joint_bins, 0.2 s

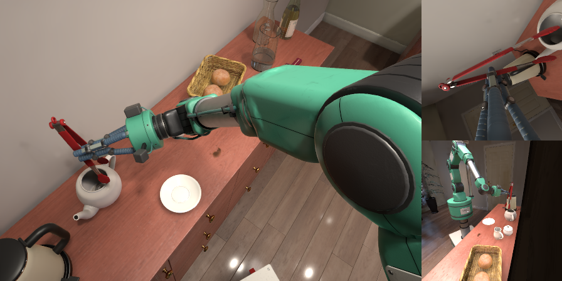R joints -3 -6 57 89 92 70 -73, 660 309 318, 20 95 -25, 34 -30 -89, 9. Torso joints 158. Camera 210 218 930, 47 -30 -83, -46 -89 6

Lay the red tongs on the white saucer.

128 122 118 134 99 110 148 13 128
